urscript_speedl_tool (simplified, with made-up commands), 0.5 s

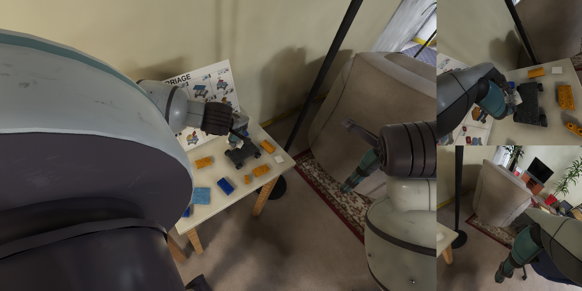R 380 454 245, 0 100 0, 85 0 52, 119, tips 21 -14 152, 30 130 154, 6 130 155. L 72 612 486, 1 100 4, -49 4 -87, 26, tips 22 -36 153, 29 -81 154, 5 -82 154. Base. Head 58 53. Camera 1454, 0 80 60, 100 0 0

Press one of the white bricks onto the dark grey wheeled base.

right: speedl(in_tool([0.000, 0.000, 0.000, 0.00, 0.00, 0.00]), a=5)
right: rq_move(0)
right: set_thumb([0.000, 0.000, 0.000])
right: set_index([0.000, 0.000, 0.000])
right: set_middle([0.000, 0.000, 0.000])
left: speedl(in_tool([0.041, 0.046, 0.016, 0.00, 0.03, 0.70]), a=5)
left: rq_move(232)
left: set_thumb([0.000, 0.000, 0.000])
left: set_index([0.000, 0.000, 0.000])
left: set_middle([0.000, 0.000, 0.000])
set_base([0.000, 0.000, 0.000])
set_head([0.00, 0.00])
